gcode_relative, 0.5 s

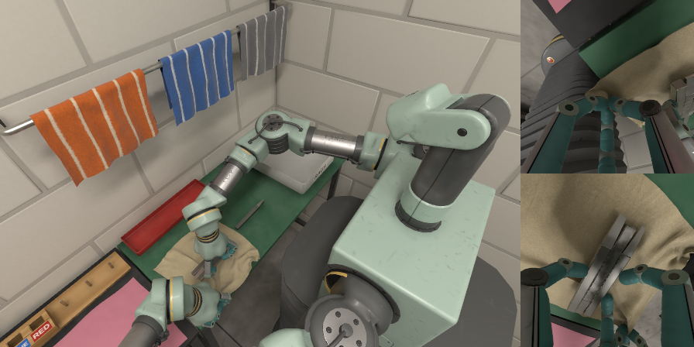R 415 151 847, -1 0 -100, -100 -1 1, 44, tips 0 -36 136, 20 14 131, -25 14 134. L 318 237 849, -5 -37 -93, 100 -2 -4, 0, tips 0 9 144, 5 -3 142, -5 -3 141. Base. Camera 49 362 1625, 45 -53 -72, -78 -62 -3

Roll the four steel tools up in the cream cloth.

T1 G91 G1 X-1.6 Y0.3 Z-8.5 A-0.2 B-0.6 C0.5 S28.5
T2 G91 G1 X0.0 Y0.0 Z0.0 A0.0 B0.0 C0.0 S26.5
